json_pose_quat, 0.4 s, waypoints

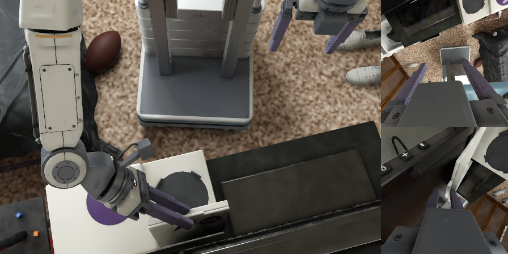R 854 -18 310, 26 75 -61, -76 -23 -60, 24. L 588 162 475, 0 0 -100, 0 -100 0, 80. Camera 899 -11 1025, -29 0 -96, -4 100 1
{"right": {"position": [0.854, -0.018, 0.310], "rotation": [0.433, -0.780, 0.446, 0.079], "gripper": 0.024}, "left": {"position": [0.588, 0.162, 0.475], "rotation": [0.000, -1.000, 0.000, 0.000], "gripper": 0.080}}

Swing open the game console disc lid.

{"right": {"position": [0.875, -0.012, 0.314], "rotation": [0.417, -0.778, 0.461, 0.095]}, "left": {"position": [0.587, 0.162, 0.475]}}
